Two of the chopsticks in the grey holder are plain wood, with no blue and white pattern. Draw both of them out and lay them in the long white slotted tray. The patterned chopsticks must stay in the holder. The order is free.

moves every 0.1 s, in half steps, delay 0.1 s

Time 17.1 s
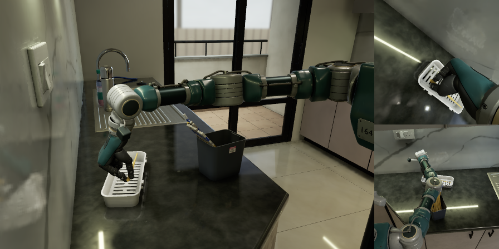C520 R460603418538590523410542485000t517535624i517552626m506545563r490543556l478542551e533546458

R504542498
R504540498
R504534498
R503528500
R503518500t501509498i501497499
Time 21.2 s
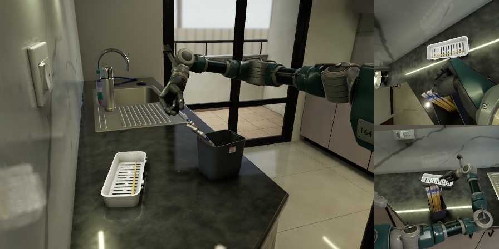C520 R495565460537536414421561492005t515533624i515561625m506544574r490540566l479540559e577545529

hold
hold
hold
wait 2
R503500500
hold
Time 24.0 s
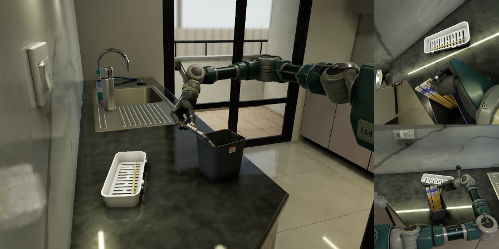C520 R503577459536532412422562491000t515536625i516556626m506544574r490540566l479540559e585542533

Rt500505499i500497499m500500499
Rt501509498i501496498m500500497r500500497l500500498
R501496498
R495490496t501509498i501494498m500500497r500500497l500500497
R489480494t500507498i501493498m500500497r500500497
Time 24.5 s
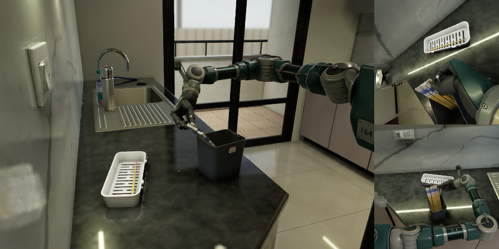C520 R503577459536532412422562491000t515537625i516555626m506544573r490540565l479540558e585542533

R483468489m500500497r500500497l501501498
R480460486m500500497l501501498
R488470490
Rm500500498r500501498l500500498
hold
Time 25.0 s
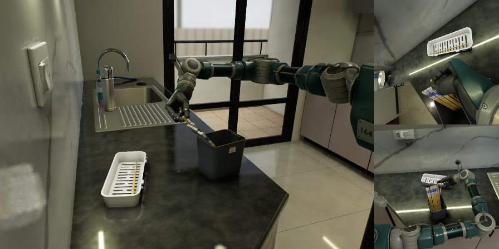C520 R499570457536532412422562491000t515538624i516555626m506544568r490540561l479541555e581544531

hold
R486472491503506503500t501508498i501491497m500500499r500501499
R472442484510512503500t501510497i502489496m500501498r500501499l500501499
R465422479517516501500t501511497m500500497r500501498
R467416478520518498500i502489496m500500497l500501498
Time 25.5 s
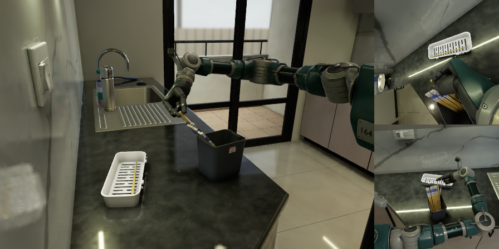C520 R497566456533534412421561494000t515537625i516555626m506544567r490541559l478540553e578545529

R468410479526520493500t501509497m500500498r500501498e437490461
R470406480532520490500e422476446
R471422476535510492500e417468437
R481458482524502496500t501508497
hold
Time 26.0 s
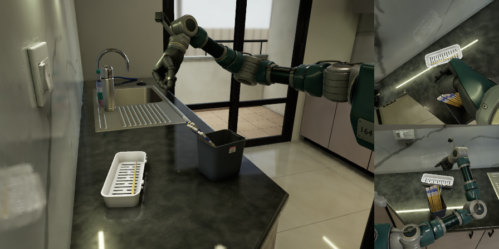C520 R487544451521552417425563521000t515541624i517551625m506545563r490543556l478542551e561541517

hold
R520530514486490501500
R531560523472480500500t501504498i501496498m500500501r500500501l500500501
R537576531464476499500t500495500i499505500m500501504r500499504l501499504
R535572529465476502500t500487501i498514501m500499509r500497506l501498507
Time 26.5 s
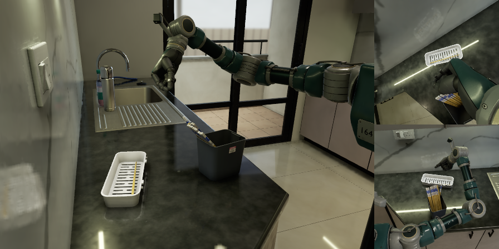C520 R488547452528551418425564514000t515541624i517551625m506545563r490543557l478542551e564543520

R534568525469478503500t500486501i498515501m500499505r500498507l500498504
R530560520475482502500m500500503
R528550516482488500500t500496500m500500502r500501503l500500502
R525540510487492500500r500500502
R516524506m500500502
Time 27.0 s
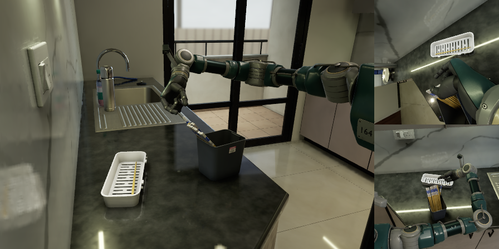C520 R496564459542529414424563485014t515527624i515566625m507544571r490540564l478539557e576546528

R507508501m500500502l501500501
R504498498500498500500
hold
R503498497500500500500
hold
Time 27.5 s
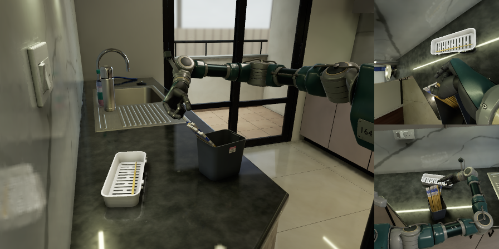C520 R498567460544527414425563481014t515527624i515567626m507544574r490540566l479539559e577546529

R504502498t500503500i500498500
R507514498503502500500t500505500i500496500
R510528498507506498500i500496500
R511534499507506498500t500501500i500499500
R514532501506504499500t501505499i501495499m500500499r500500498l500500499
R517530504t500501500i500499500m500500501r499500500l500500501
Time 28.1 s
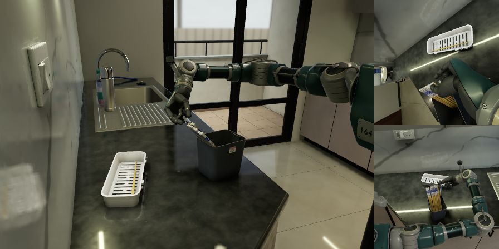C520 R499572460542529414425564485008t515531624i515564626m507544574r490540566l479539559e579546530

R519524505t500504499i500495499m500500499r500500499l500500499
R519516502500502500500t500499501i500501501m500500501r500500501l500500501
R515510497t500502499i500498499m499500500
R512504492t500499501i500502501
R507500488
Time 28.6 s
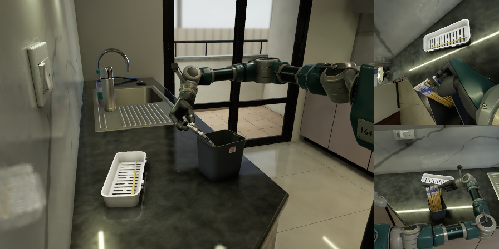C520 R503578461540530414425564487003t515534624i516560625m506544574r490540566l479539559e583544532

R507498488
R507498488
R506498492
hold
hold
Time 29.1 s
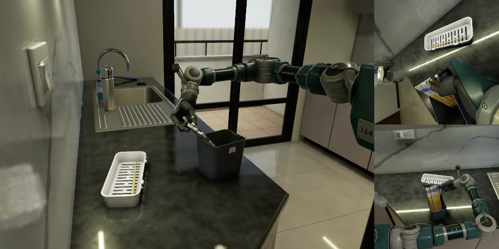C520 R504578458540530414425565487005t515533625i516562626m506544574r490540566l479539559e583543532

Rt500504500i500496500
Rt500506500i500494500
Rt500506500i501493500
Rt500506499i501493499
R503498497t500504499i501496499
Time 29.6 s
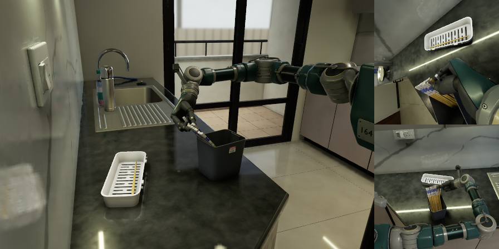C520 R504578458540530414425565487000t515537625i516557627m506544574r490540566l479539559e583543532

R497490495t501507497i501493497m501500498r500501498l500500498
R489480491m501500497r500500497
R482468488t500508498i501491498l501500497
R477462487i501492498m500500497r500500497
R486472491m500500497r500500497l500500498
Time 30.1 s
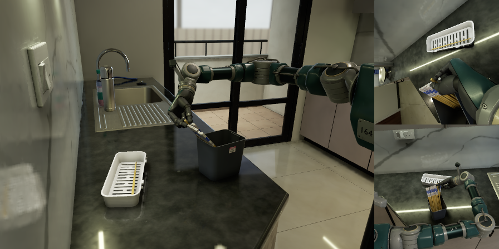C520 R502575457540530414425565487000t515538624i516556626m507544571r490540563l479539557e581545531

Rt501507498m500500497l500500498
R504496498
Rm500500498r500501498l500501498
R500494497t502509497i502490497m500500498
R485472490506506502500t502511497i502488496m500500497r500501498l500501498
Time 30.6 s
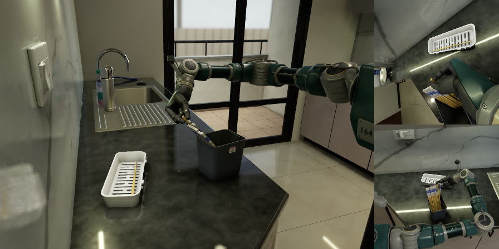C520 R500571456540530414425565487000t515538625i516556626m507544568r490540560l479540555e579546530

R473448483510510503500t502511496r499501498l500501498
R467428478516514503500i502487495m500501497
R467420478520518498500r500501498l500501498e453496472
R468410479528520495500r500501498e439486460
R468408479533520491500e425474446
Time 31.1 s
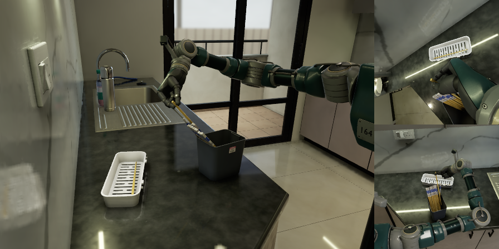C520 R491555452530541414424565504000t515538624i517555626m507545563r490542557l478542551e571546525

R468422476536510494500
R469442472535496498500
R471470466534482502500
R471488463533470507500
R472500461534464510500
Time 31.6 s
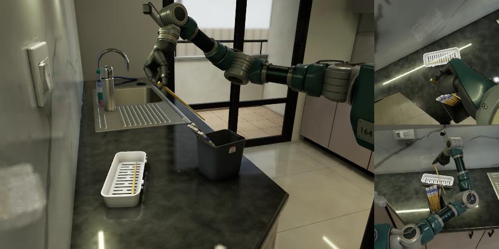C520 R483541446530563429425562523000t515538624i517555626m507545563r490542556l478542551e552538508

R474502463534462510500
R474504463532462511500
R473508460531464510500
R473524460529466509500
R473542460526470509500
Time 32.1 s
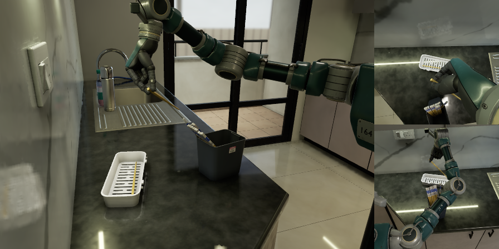C520 R475544437543584467414549512000t515538624i517555626m507545563r490542556l478542551e541531489

R472566461524474509500e483508458
R472586461519476508500e485518464
R472596461518478507500
R472598461518480507500
R472598461518480507500
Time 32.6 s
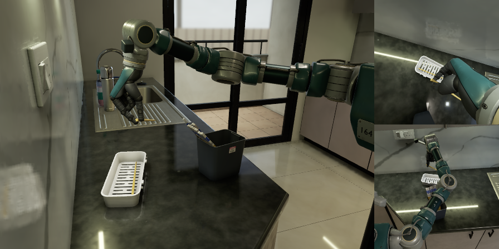C520 R467564428542591494409542500000t515538624i517555626m507545563r490542556l478542551e537533477

R472598461518480507500t503512496i501489496r500501500
R474596463518480507500
R477592465518482507500
R486582476513486506500
R495568488510488503500
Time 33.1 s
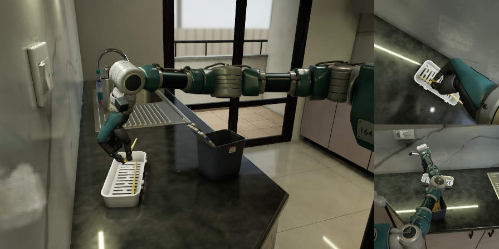C520 R460590419536592516408538490000t516538624i516555626m507545563r490543556l478542551e534542464

R500538497
hold
R504498498
hold
hold
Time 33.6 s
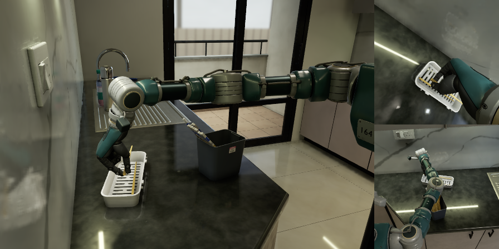C520 R459597419535592520408538487000t516538624i516555626m507545563r490543556l478542551e534546460

hold
R506522499502504501500
R506546499504506501500
R506556499
R504548498502502501500e499518489
R504542498e501514493
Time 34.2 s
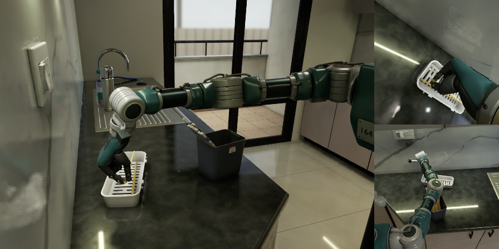C520 R459605419535591520408538490000t516538624i516555626m507545563r490543556l478542551e534550460

R504534498
R504528498
R503518500t502509497i502491497
R503508500t500503499i500497499
Rt500499500i500501500
